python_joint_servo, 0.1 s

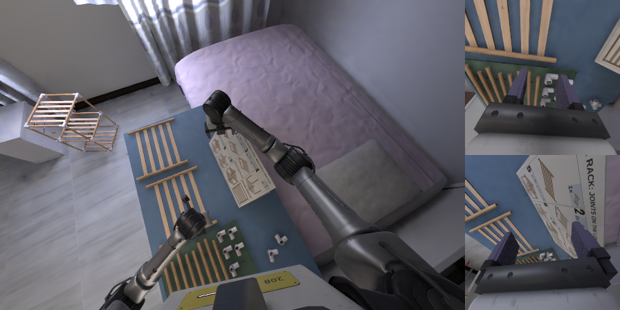R joints 48 4 -47 78 37 -109 48, 559 -19 281, 0 0 -100, 0 -100 0, 94. L joints -8 25 -44 131 12 -107 63, 214 124 153, 0 0 -100, 19 -98 0, 50. Torso joints 532. Base. Camera 215 -10 875, 36 -6 -93, -17 -98 0
right.servo_j([0.833, 0.076, -0.821, 1.366, 0.654, -1.898, 0.831])
right.gripper.move(0.094)
left.servo_j([-0.144, 0.438, -0.774, 2.285, 0.209, -1.862, 1.102])
left.gripper.move(0.050)
torso.move(0.532)
base.move(0.000, 0.000, 0.000)

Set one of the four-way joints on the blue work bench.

right.servo_j([0.833, 0.076, -0.821, 1.366, 0.654, -1.897, 0.830])
left.servo_j([-0.194, 0.330, -0.895, 2.228, 0.050, -1.848, 1.178])
